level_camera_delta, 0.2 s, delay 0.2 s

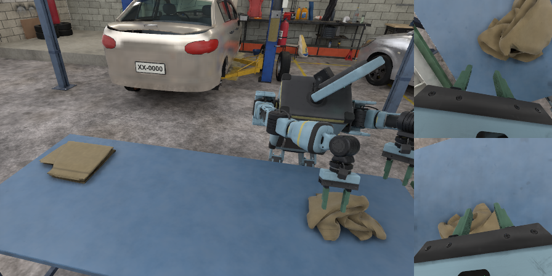R 438 620 606, -8 92 -39, -98 0 20, 49. L 691 574 701, -5 97 -24, -61 16 78, 49. Base. Camera 1588, 1 51 86, 100 -2 0

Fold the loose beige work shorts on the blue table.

R502515490500500500500 L501506490500507498500 B500500500
